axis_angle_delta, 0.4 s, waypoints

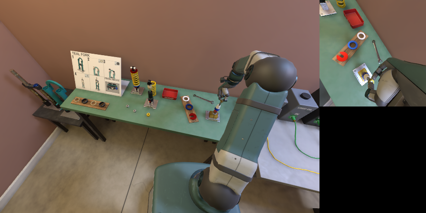R 534 -191 175, -60 -4 -80, 80 6 -60, 3, tips 18 33 107, 18 58 107, 7 45 63. Base. Camera 14 176 798, 60 3 -80, 4 -100 0

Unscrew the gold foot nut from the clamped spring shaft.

position: -0.4 -0.2 -0.2; rotation: -0.07 -0.06 -1.00 0.6; gripper: 1.0; thumb: 0.0 -0.5 0.1; index: -0.1 0.5 0.0; middle: 0.0 0.0 0.1
base: 0.0 0.0 0.0
